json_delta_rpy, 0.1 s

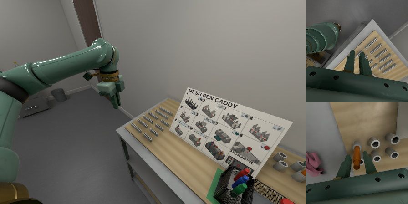R 572 -476 116, 1 -1 -100, 35 94 0, 31. L 431 333 279, 0 0 -100, 98 18 0, 13. Base. Camera 150 35 546, 76 33 -56, 39 -92 0

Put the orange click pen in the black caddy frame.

{"right": {"grip": 0.00}}
